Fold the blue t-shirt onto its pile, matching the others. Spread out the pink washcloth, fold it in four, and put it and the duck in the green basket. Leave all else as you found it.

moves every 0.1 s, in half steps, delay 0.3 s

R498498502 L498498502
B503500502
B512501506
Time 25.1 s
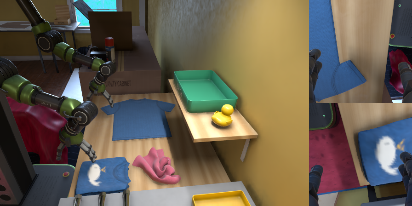C531 R423662411500600500600500503126t500425646i512574647m488574647e360576426 L422662517500600500400500497126t500575645i512426647m488426647e360575534

B524502511
B535502515
B542503519
B545504521
B545504521
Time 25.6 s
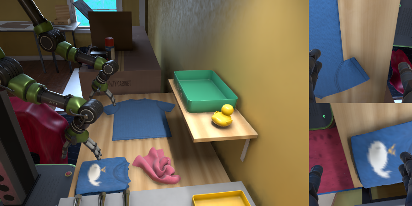C531 R430661414501600500600499505126t500425646i512574647m488574647e367576427 L427661521500600500400501495126t500575645i512426647m488426647e365575536

R494496501 L494498501 B541503519
B533502515
B522501510
B510501505
hold
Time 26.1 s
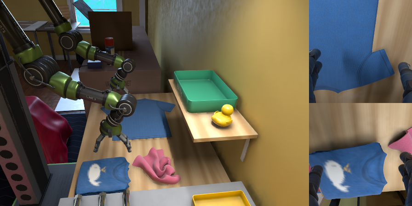C531 R460662427499600500599501512126t500425646i512574647m488574647e394576435 L449662533499600500401499488126t500575645i512426647m488426647e384575543

hold
hold
hold
hold
hold
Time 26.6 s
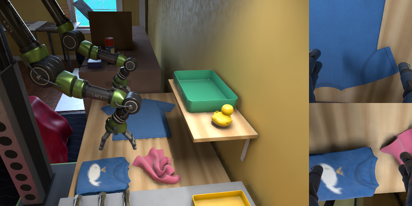C531 R463662429500600500599500514126t500425646i512574647m488574647e400577437 L451661535500600500401500486126t500575645i512426647m488426647e388575545

hold
hold
hold
hold
hold
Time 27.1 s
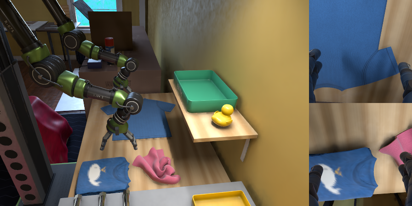C531 R465662429500600500599500514126t500425646i512574647m488574647e401576437 L452662535500600500401500486126t500575645i512426647m488426647e389575545

R500498502500496500500t500502500i500498500m500498500 L500500502500502500500t500497500i500503500m500503500
R500498502500492500500t500505502i500496501m500496501 L500500502500506500500t500494502i500504502m500504502
R497498504500486500500t500503500i500497500m500497500 L498498502500512500500t500497500i500503500m500503500
R495498507500480500500t500506502i500496501m500496501 L496498499500520500500t500494502i500505501m500505501
R495498509498472500500t500517504i500487503m500487503 L494498501500528500500t500484504i500513503m500513503
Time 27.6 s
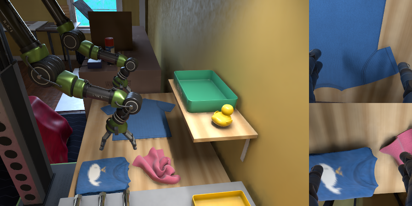C531 R464662429500600500599500515126t500426646i512573647m488573647e400576437 L452662535500600500401500487126t500574646i512428647m488428647e389575545

R494498511500464500500t500502499i500497499m500497499 L494500501500536500500t500497499i500503499m500503499
R494500511500458500500t500499498i500499499m500499499 L493500503500540500500i500501499m500501499
R494500513500456500500t500495497i500502498m500502498 L493502503500544500500t500505497i500498498m500498498
R496500516500454500500t500500498i500498499m500498499 L493502503500546500500t500499499i500501499m500501499
R495498518500454500500t500503499 L492502503500546498500t500497499i500503499m500503499
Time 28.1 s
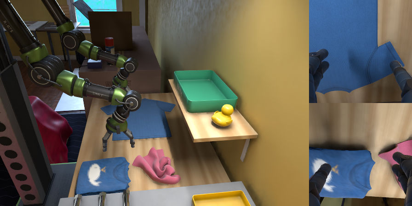C531 R464662431500600500594500534109t500437648i512563648m488563648e399577438 L451662535500600500400500507109t500562648i512437648m488437648e389575544

R493500521500452500500t500503499i500496499m500496499 L489502505500546498500t500496499i500503499m500503499
R493500523500452498500t500505500i500496500m500496500 L487502506500546500500t500496500i500504500m500504500
R492500525500452498500t500505500i500496500m500496500 L487504506500546500500t500495500i500505500m500505500
R492500527498454500500t500506501i500495501m500495501 L487504506500546500500t500492501i500506501m500506501
R492502527498454500500t500517501i500487501m500487501 L485506508500546500500t500497500i500503500m500503500
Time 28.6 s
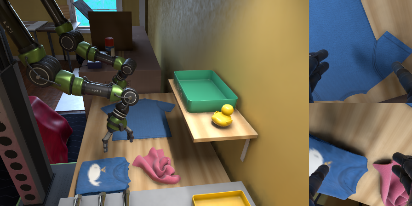C531 R463662434499600500576500565107t500437645i512561647m488561647e395578441 L450663536500600500409500541107t500562645i512439647m488439647e386576543

R492502529500454500500t500505500i500496500m500496500 L482506510500546500500t500495500i500504500m500504500
R489504531500454500500t500502499i500497499m500497499 L480506509500546498500t500484500i500512500m500512500
R489502535500454500500t500505500i500496500m500496500 L478506511502546498500t500496500i500504500m500504500
R489504535500452498500t500516499i500488500m500488500 L478508511502546498500t500498500i500504500m500504500
R489504535500452498500t500501500i500499500m500499500 L478508511500546500500t500497500i500504500m500504500
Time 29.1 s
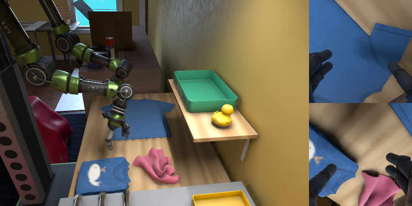C531 R462663440499600500547500588085t500449646i512552647m488552647e389580443 L447664538500600499429500571093t500555646i512445647m488445647e381578542

R489506535500452500500t500506499i500494499m500494499 L476508511500546500500t500499500i500502500m500502500
R489506535500454500500t500496500i500500499m500500499 L476508511500546500500t500495500i500503500m500503500
R491508535500454500500 L476510513500546500500t500485498i500511499m500511499
R489508533500454500500t500501500i500499500m500499500 L476510513500546498500t500497500i500504500m500504500
R489508535502454500500t500501500i500498500m500498500 L476510513500546498500t500498500
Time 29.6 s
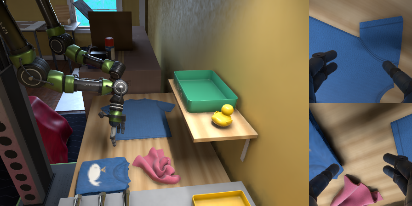C531 R460664448500600499512501599073t500456646i512545647m488545647e383582444 L442666540500600500459500591078t500547646i512452647m488452647e372581543

R489508533502454498500t500504500i500495500m500495500 L474510512500546498500i500501500m500501500
R489510535500452498500t500504500i500496500m500496500 L474510512500546500500
R487512534500452498500t500512499i500491500m500491500 L474510512500546500500t500498500i500504500m500504500
R489510535500452500500t500502500i500498500m500498500 L474510512500546500500t500496499i500502500m500502500
R489512533500454500500t500511498i500491499m500491499 L474510514500546498500t500488498i500508499m500508499
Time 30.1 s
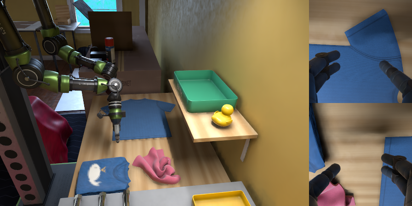C531 R458666456500600500476500597068t500457646i512542646m488542646e378583444 L437668543500600500494500600066t500541646i512458647m488458647e361583546

R489512533502454500500t500500501i500498500m500498500 L472510514500546498500t500499500i500501500m500501500
R489512533502454500500t500507499i500495500m500495500 L472510514500546498500t500490499i500509499m500509499
R487512533502454500500t500499501i500498501m500498501 L472510512500546498500t500500501i500503501m500503501
R489512531500452498500t500506499i500496500m500496500 L474510512500546498500t500494500i500505500m500505500
R490512529500452498500t500501500 L476510513500546500500t500485496i500512498m500512498
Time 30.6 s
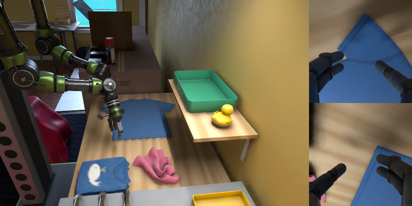C531 R456669463499600500443500582051t500466645i512534646m488534646e373583444 L432671546500600500530500596054t500535645i512464646m488464646e350584549

R490512527500452498500t500506499i500496499m500496499 L478510511500546500500t500499500i500502500m500502500
R490512525502454500500t500514497i500489498m500489498 L478508511500546500500t500494499i500506499m500506499
R491512523502454500500t500503501i500496501m500496501 L478508509500546498500t500504502i500501501m500501501
R493510521502454500500t500498501i500500501m500500501 L480506509500546498500t500498500i500502500m500502500
R493508519500454500500t500502500i500497500m500497500 L483506508500546498500t500492498i500506499m500506499
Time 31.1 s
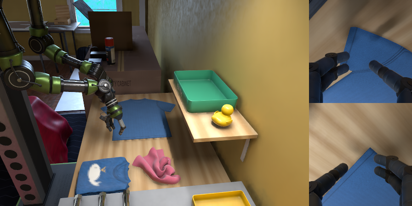C531 R454672470500600499417500555041t500471645i512530646m488530646e369583442 L427673549499600500561501579035t500525644i512473646m488473646e340583551

R493508517500454498500t500501501i500497500m500497500 L485504508500546498500t500500501i500501500m500501500
R494508513500454498500t500507499i500494499m500494499 L485504506500544500500t500492498i500507499m500507499
R494506511502454500500t500514495i500489497m500489497 L487504504500544500500t500503502i500500501m500500501
R497504510502458500500t500498501i500500501m500500501 L489504505500540500500t500496499i500503500m500503500
R497504508502464500500 L492502503500536498500t500505502i500498501m500498501
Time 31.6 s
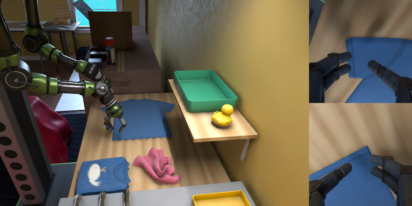C531 R452674475500600499403500522030t500477645i512524646m488524646e367584441 L423675551500600500585500552028t500522644i512477646m488477646e331582551

R495504505500472498500t500491503i500505502m500505502 L493502503500528498500
R495502503500480500500 L495500503500520500500t500504501
R495500503500486500500 L496500501498512500500
hold
L496500499
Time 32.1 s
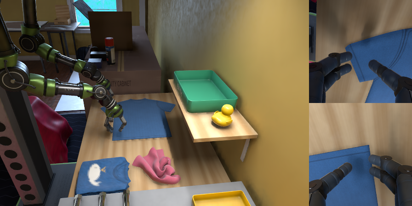C531 R452676477500600500400500494029t500477645i512522647m488522647e365584440 L421676552500600500596500527029t500523645i512478646m488478646e327581550

hold
hold
hold
hold
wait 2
R496498499 L496498499
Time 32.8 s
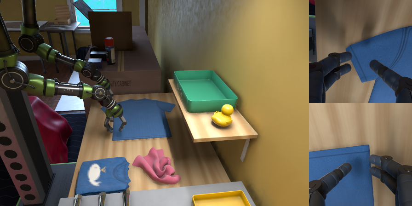C531 R452676477500600500401500489030t500476645i512523647m488523647e365584440 L421676552500600500597500523030t500524645i512477646m488477646e327581549

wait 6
Re496508497 L498498500e496508501
Re494514497 Le494514501
R498498500e493520495 Le492518501
Re491522495 Le492518501
Re491524495 Le492522501
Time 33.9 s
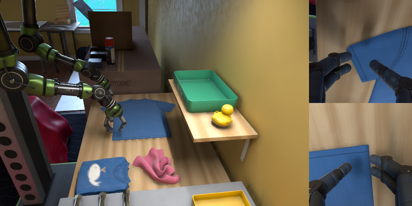C531 R451676477500600500401500489030t500476645i512523647m488523647e364584440 L421676552500600500597500523030t500524645i512477646m488477646e326581549

Re491528495 Le490524501
Re489530494 Le488528500
R498498500e489534494 L498498498e488532500
Re489538494 Le488534500
Re489540494 Le488538500
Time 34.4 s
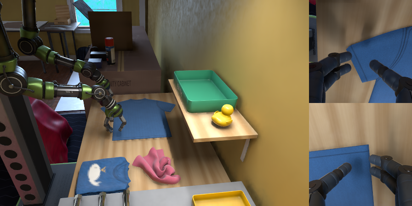C531 R452676477500600500401500489030t500476645i512523647m488523647e362589439 L421676552500600500597500523030t500524645i512477646m488477646e324586549

Re489542494 L500496500e488540500
Re491546495 Le488542500
Re491548495 Le488544500
R498498498e491550495 Le488546500
Re492550497 Le490548501
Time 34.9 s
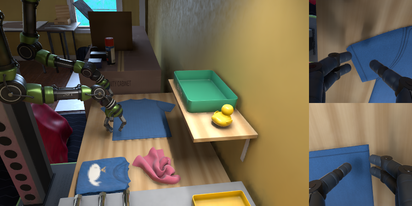C531 R451675477500600500401500489030t500476645i512523647m488523647e360597437 L421676552500600500597500523030t500524645i512477646m488477646e321593550

Re494550497 Le492548501
Re496550497 Le492548501
Re496550497 Le494548501
Re498550500 Le494548501
Re500550500 L498500500e496548501
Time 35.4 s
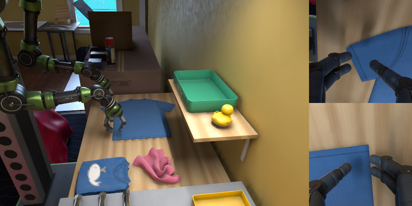C531 R451675477500600500401500489030t500476645i512523647m488523647e358608436 L421675552500600500597500523030t500524645i512477646m488477646e319604550

Re500550500 Le498548500
Re502550500 Le500550500
Re502550500 Le500550500
Re504550503 Le502550500
Re506550503 Le502550500
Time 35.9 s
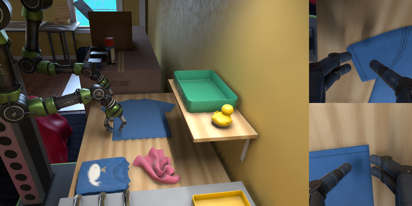C531 R451675477500600500401500489030t500476645i512523647m488523647e357620436 L421675552500600500597500523030t500524645i512477646m488477646e317614550

Re506550503 Le504552501
Re508550503 Le506552501
Re509550505 Le508552501
Re509550505 Le508552501
Re511550506 L498500500e510552499
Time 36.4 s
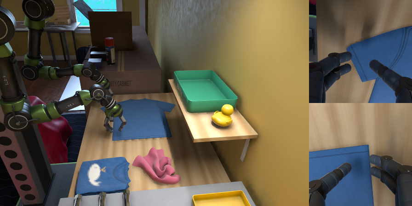C531 R451675477500600500401500489030t500476645i512523647m488523647e358631436 L421675552500600500597500523030t500524645i512477646m488477646e317625550

Re511550506 Le512554500
R498500500e513550506 Le514554500
R498502500e513548508 Le514552500
Re513542506 Le514546500
Re511534506 Le512538500
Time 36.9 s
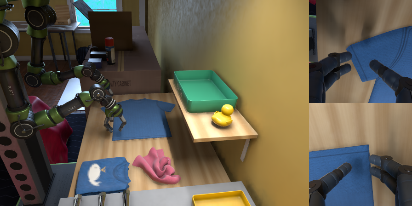C531 R451675477500600500401500489030t500476645i512523647m488523647e360642437 L421675552500600499597500523030t500524645i512477646m488477646e319637550

Re511528506 Le512532500
Re509524505 Le510528499
L498502500
Re506516503 Le508518501
hold
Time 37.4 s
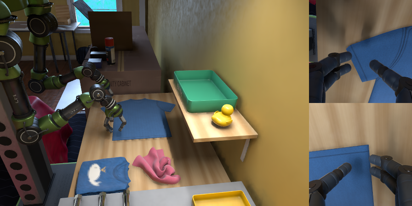C531 R451675477500600500401500489030t500476645i512523647m488523647e362651439 L421675552500600500597500523030t500524645i512477646m488477646e322647550

hold
hold
hold
R498504500 L498502500
R500506500 L498506498
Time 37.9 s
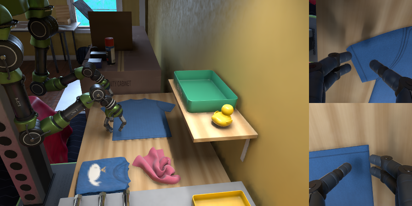C531 R451675477500600500401500489030t500476645i512523647m488523647e364654439 L421676552500600500597500523030t500524645i512477646m488477646e323650549

R500512500 L498512498
R500518500 L500518498502502500500
R500526498 L500524498
R502530498 L500530498
R502534498 L500534498
R502534500 L500534498
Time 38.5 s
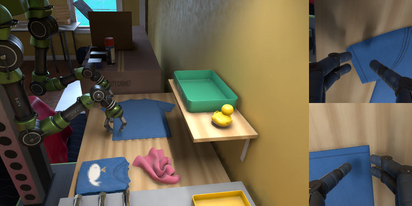C531 R452677477500600500401500489030t500476645i512523647m488523647e363654439 L421677551500600500597500523030t500524645i512477646m488477646e322650550

R500530500 L498530498
R500524500 L498524498
R500516500 L498516498
R500510500 L498510500
L498506500
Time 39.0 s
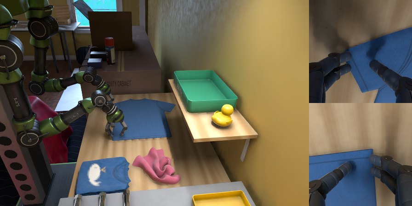C531 R452685477500600500401500489030t500476645i512523647m488523647e362654438 L421685551500600500597500522030t500524645i512477646m488477646e321650550

hold
hold
R498506500 L500506500
hold
Lm500500501
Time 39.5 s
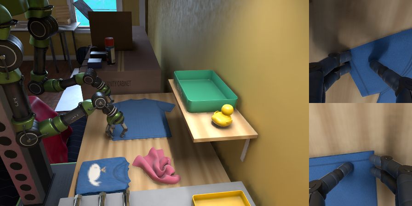C531 R453687477500600500401500489029t500476645i512523647m488523647e361654438 L421687551500600500598500522030t500524645i512477646m488477646e320649550

Rt500499501i500501500m500501500 Lt500500501
R500506500
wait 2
R500506500t500501500i500499500m500499500 Lt500498500i500501500m500502500
R502504500t500504499i500497499m500497499 L502506500t500495498i500503499m500503499
Rt500513495i500490497m500490497 L504506501t500487495i500509497m500510497
R504504501t500522490i500482494m500482494 L504506501t500479491i500516495m500516495
R504504499t500528486i500477491m500477491 L504504501t500473486i500522492m500522492
R504500499t500521489i500481493m500481493 L504500501t500478489i500519493m500519493
